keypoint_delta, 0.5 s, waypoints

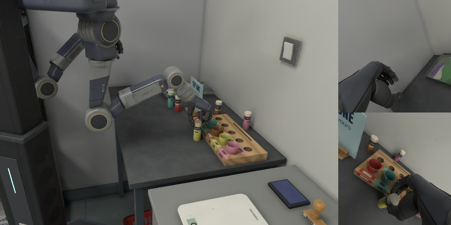R 131 512 959, 0 100 0, 96 0 28, 24, tips 15 27 124, 24 65 125, 6 65 125, -9 40 60, -21 40 54. L -249 339 1373, 31 89 34, -20 41 -89, 28, tips 15 -25 125, 21 -68 126, 4 -68 125, -12 -69 121, -27 -71 109. Base. Camera 1451, 1 44 90, 100 -3 0

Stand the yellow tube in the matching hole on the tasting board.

R500478500513500503487500495t501510498i499495499m500494498r499502497l500501497 L500500500498503496500499504t499500499i500500500m500500500r500500500l500500500 B501500500
